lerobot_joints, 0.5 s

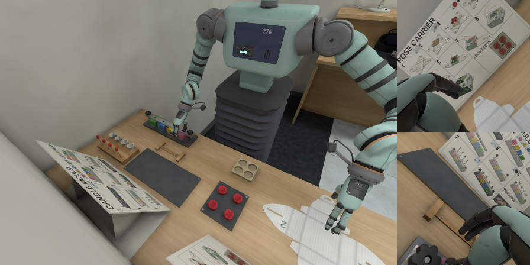R joints -8 25 -25 126 23 -91 66, 333 -213 874, 0 0 -100, 99 -12 0, 38, tips 12 17 104, 18 68 105, 3 68 105. L joints 9 60 -8 108 68 -75 46, 450 399 982, 0 0 -100, -100 0 0, 81, tips 13 10 103, 18 -89 104, 3 -89 105. Torso joints 360. Base. Camera 813 236 1467, -60 -43 -67, -56 83 -3
{"right_j1.pos": -8.1, "right_j2.pos": 25.4, "right_j3.pos": -24.6, "right_j4.pos": 126.1, "right_j5.pos": 23.0, "right_j6.pos": -91.0, "right_j7.pos": 66.3, "right_grip.pos": 47, "right_thumb_x.pos": 12.4, "right_thumb_y.pos": 17.4, "right_thumb_z.pos": 103.7, "right_index_x.pos": 17.7, "right_index_y.pos": 67.8, "right_index_z.pos": 105.0, "right_middle_x.pos": 3.5, "right_middle_y.pos": 68.2, "right_middle_z.pos": 104.8, "left_j1.pos": 8.6, "left_j2.pos": 60.4, "left_j3.pos": -8.4, "left_j4.pos": 108.0, "left_j5.pos": 68.1, "left_j6.pos": -75.4, "left_j7.pos": 46.1, "left_grip.pos": 100, "left_thumb_x.pos": 12.7, "left_thumb_y.pos": 10.3, "left_thumb_z.pos": 103.3, "left_index_x.pos": 17.8, "left_index_y.pos": -89.0, "left_index_z.pos": 104.3, "left_middle_x.pos": 3.4, "left_middle_y.pos": -89.5, "left_middle_z.pos": 105.3, "t1.pos": 360.0, "forward.pos": 0.0, "left.pos": 0.0, "turn_left.pos": 0.0}

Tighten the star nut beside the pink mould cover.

{"right_j1.pos": -12.4, "right_j2.pos": 22.0, "right_j3.pos": -29.2, "right_j4.pos": 129.8, "right_j5.pos": 16.6, "right_j6.pos": -93.0, "right_j7.pos": 67.9, "right_grip.pos": 54, "right_thumb_x.pos": 12.4, "right_thumb_y.pos": 11.5, "right_thumb_z.pos": 104.7, "right_index_x.pos": 17.7, "right_index_y.pos": 67.6, "right_index_z.pos": 105.0, "right_middle_x.pos": 3.6, "right_middle_y.pos": 68.9, "right_middle_z.pos": 105.0, "left_j1.pos": 8.7, "left_j2.pos": 60.4, "left_j3.pos": -8.5, "left_j4.pos": 108.0, "left_j5.pos": 68.1, "left_j6.pos": -75.5, "left_j7.pos": 46.2, "left_grip.pos": 100, "left_thumb_x.pos": 12.7, "left_thumb_y.pos": 10.2, "left_thumb_z.pos": 103.3, "left_index_x.pos": 17.8, "left_index_y.pos": -89.0, "left_index_z.pos": 104.3, "left_middle_x.pos": 3.4, "left_middle_y.pos": -89.4, "left_middle_z.pos": 105.3, "t1.pos": 360.0, "forward.pos": -0.3, "left.pos": 0.1, "turn_left.pos": 0.0}
